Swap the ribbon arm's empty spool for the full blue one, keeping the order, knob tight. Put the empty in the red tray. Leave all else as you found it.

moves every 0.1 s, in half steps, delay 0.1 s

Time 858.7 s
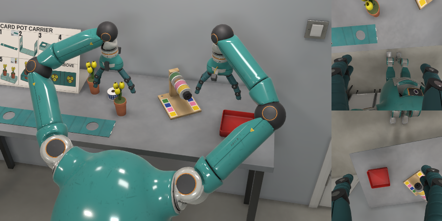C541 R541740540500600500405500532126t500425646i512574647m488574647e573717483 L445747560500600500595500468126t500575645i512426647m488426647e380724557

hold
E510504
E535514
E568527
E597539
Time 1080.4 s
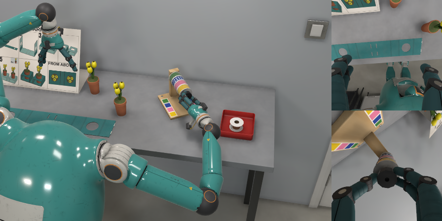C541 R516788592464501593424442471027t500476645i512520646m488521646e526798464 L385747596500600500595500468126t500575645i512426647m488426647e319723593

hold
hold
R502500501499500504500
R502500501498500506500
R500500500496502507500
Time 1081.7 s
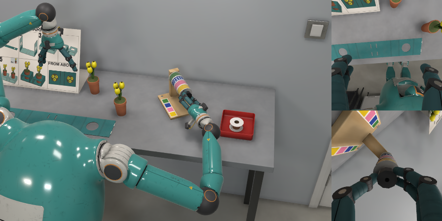C541 R516788592465500594428436473027t500476644i512520646m488521646e527797464 L385747596500600500595500468126t500575645i512426647m488426647e319723593

hold
Ri500477490m500473488
hold
hold
R504500501499500504500
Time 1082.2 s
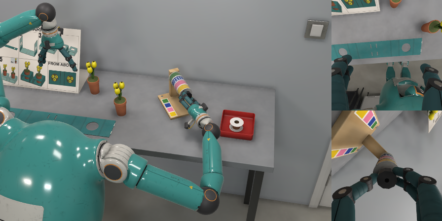C541 R516788592464501593430433474026t500476644i512519646m488521646e527797464 L385747596500600500595500468126t500575645i512426647m488426647e319723593

R504500501496500507500
R504500501496502507500
R504500501498502506500
hold
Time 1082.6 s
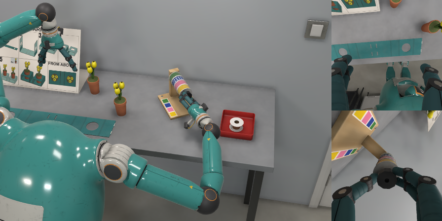C541 R516788592464501593433430475026t500476644i512518646m488521646e527796464 L385747596500600500595500468126t500575645i512426647m488426647e319723593

R504500501499500504500i500478491
hold
hold
R502500501500500500500
hold
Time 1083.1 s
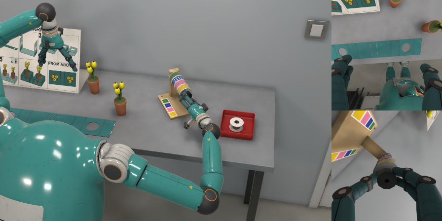C541 R516788592464500593434429475025t500477644i512518646m488521646e527797464 L385747596500600500595500468126t500575645i512426647m488426647e319723593

hold
hold
R500500500500500500500
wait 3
Rt500521492i500485495m500480493
Rt500506499i500496499m500494499
Rt500499500i500501500m500501500
Rt500498500i500502500m500502500
Rt500497500i500503500m500503500
Rt500496500i500505500m500505500
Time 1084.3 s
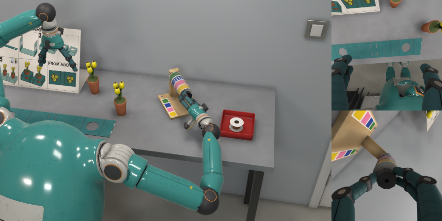C541 R516788592464500593434430474031t500474645i512520646m488523647e527797464 L385747596500600500595500468126t500575645i512426647m488426647e319723593

Rt500492500i500511500m500508500
Rt500495500i500509500m500506500
Rt500498501
hold
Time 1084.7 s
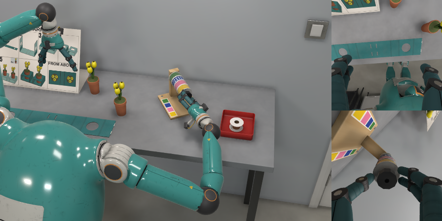C541 R516788592464500593434430474044t500468645i512528646m488530647e527797464 L385747596500600500595500468126t500575645i512426647m488426647e319723593

R500500500501500498500
R503500500502502491500i500501500
R506498499506502484500
R503498500507500480500
R503500500507500480500
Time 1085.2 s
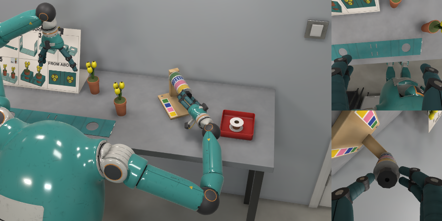C541 R516788592465501594430433474045t500468646i512531646m488531647e527797464 L385747596500600500595500468126t500575645i512426647m488426647e319723593

R501500498508502478500
R501500498508500481500
R500500500505500488500
hold
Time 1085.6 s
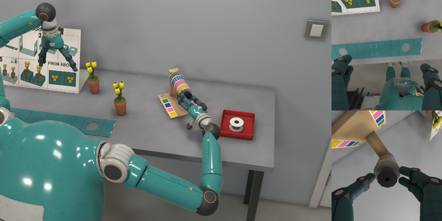C541 R517788592465501594420448470045t500468646i512531646m488531647e526799464 L385747596500600500595500468126t500575645i512426647m488426647e319723593

hold
Rt500501500m500499500
Rt500506500i500496500m500495500
hold
Rt500506500i500496500m500495500
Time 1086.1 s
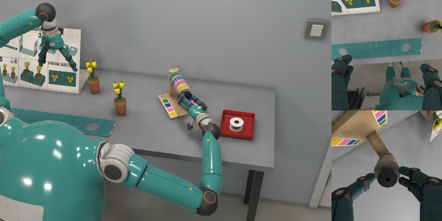C541 R517788592465501594419450470043t500470646i512531646m488530647e526799464 L385747596500600500595500468126t500575645i512426647m488426647e319723593

Rt500506500i500496500m500495500
Rt500506500i500496500m500495500
Rt500501500i500496501m500495500
Ri500496500m500500499
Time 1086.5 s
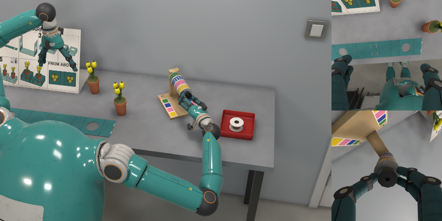C541 R517788592465501594419450470032t500476646i512526646m488525647e526799464 L385747596500600500595500468126t500575645i512426647m488426647e319723593

Rt500502499i500499500m500498499
Rt500517494i500491497m500489496
Rt500527489i500483494m500480494
hold
hold
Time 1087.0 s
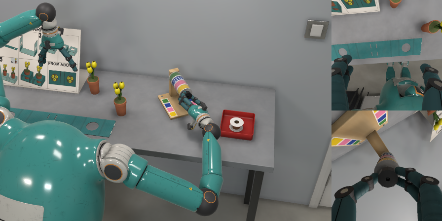C541 R517788592465501594419450470027t500478645i512523646m488522646e526799464 L385747596500600500595500468126t500575645i512426647m488426647e319723593

Rt500525489i500482494m500480494
Rt500528487i500480493m500478492
Rt500531484i500477491m500476490
Rt500532483i500476491m500475490
hold
R498500499499500504500
R498498499498500509500
R498498499494500513500
R498500499493500518500
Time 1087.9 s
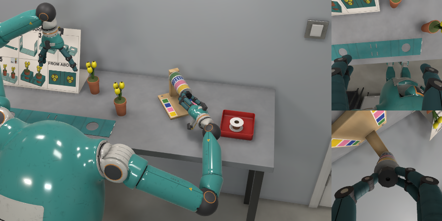C541 R517788592465500594421446471027t500478645i512523646m488522646e526799464 L385747596500600500595500468126t500575645i512426647m488426647e319723593

R498500499493500520500
R498500499491500524500
R500500500501500498500
hold
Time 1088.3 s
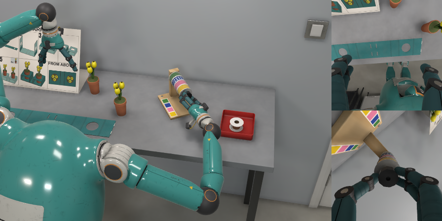C541 R517788592465501594427437473027t500478645i512522646m488522646e527797464 L385747596500600500595500468126t500575645i512426647m488426647e319723593

hold
R498500499
hold
Rt500527487i500479492m500479492
Rt500512496i500491497m500491497
Rt500499500i500501500m500501500
Rt500498500i500502500m500502500
Rt500498500i500503500m500503500
Rt500497500i500504500m500504500
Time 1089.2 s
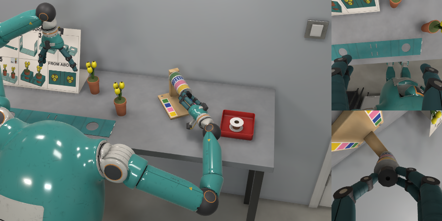C541 R517788592465500594425441472032t500475645i512525646m488524646e526799464 L385747596500600500595500468126t500575645i512426647m488426647e319723593

Rt500489500i500510500m500510500
Rt500478499i500517500m500517500
Rt500475500i500523500m500523500
Rt500474500i500527500m500527500
Rt500481500m500521500
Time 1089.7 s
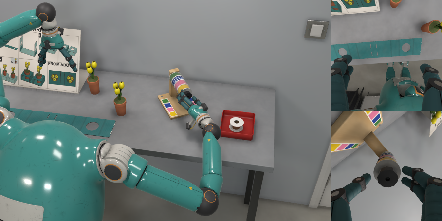C541 R517788592465500594425441472066t500457645i512540647m488540647e526798464 L385747596500600500595500468126t500575645i512426647m488426647e319723593

Rt500489500
hold
Ri500502500
hold
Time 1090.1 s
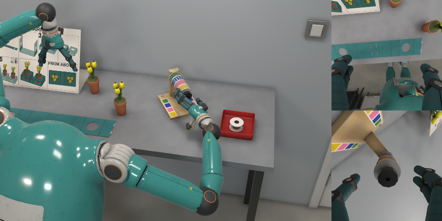C541 R517788592465500594425441472104t500439646i512560647m488560647e526798464 L385747596500600500595500468126t500575645i512426647m488426647e319723593

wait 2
R505500491
R510500479
R515498463497500497500
R520494449494500498500
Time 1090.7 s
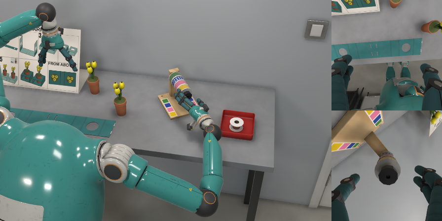C541 R518788590465500594425441472105t500438646i512561647m488561647e526799462 L385747596500600500595500468126t500575645i512426647m488426647e319723593

R522484445491500495500
R521476447488498493500
R520468451486498491500
R520464457485498490500
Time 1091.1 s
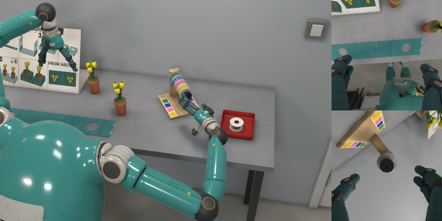C541 R522785579465508593422442476105t500438646i512561647m488561647e525791452 L385747596500600500595500468126t500575645i512426647m488426647e319723593

R523458460486498488500
R526456462486498488500
R520464473488498490500
R513476485492500494500
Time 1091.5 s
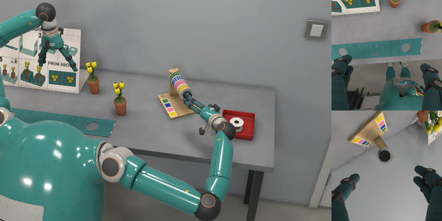C541 R528777569465521591418446481105t500438646i512561647m488561647e525779446 L385747596500600500595500468126t500575645i512426647m488426647e319723593

R508488494497500497500
hold
hold
hold
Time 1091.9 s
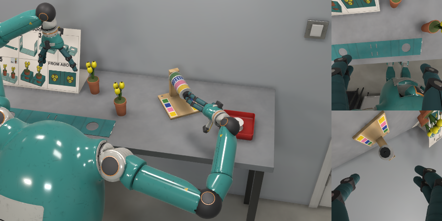C541 R529773567465525590416448483105t500438646i512561647m488561647e526775445 L385747596500600500595500468126t500575645i512426647m488426647e319723593

hold
hold
hold
hold
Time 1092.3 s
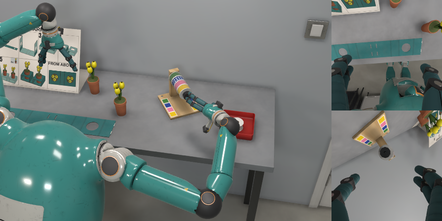C541 R529773567465525590417448482105t500438646i512561647m488561647e526775446 L385747596500600500595500468126t500575645i512426647m488426647e319723593

hold
hold
